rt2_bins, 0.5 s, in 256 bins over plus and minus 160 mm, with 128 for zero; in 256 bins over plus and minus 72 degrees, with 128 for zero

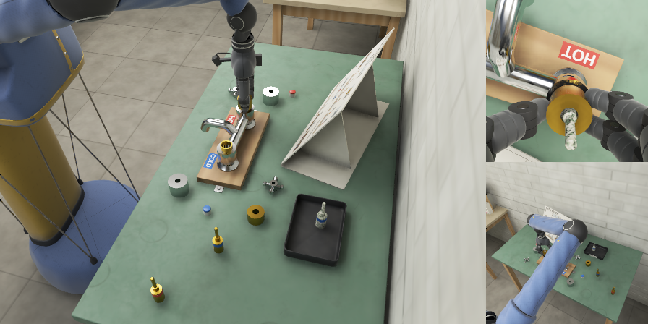R 760 3 116, 0 1 -100, -17 98 1, 32, tips 0 -28 176, 15 27 178, -15 26 178. Base. Camera 977 -978 894, -16 68 -72, 98 20 -3

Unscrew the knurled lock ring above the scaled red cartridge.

0 129 130 128 128 127 217 226 128 129 128 128 128 128 128 128 128 128 128 128
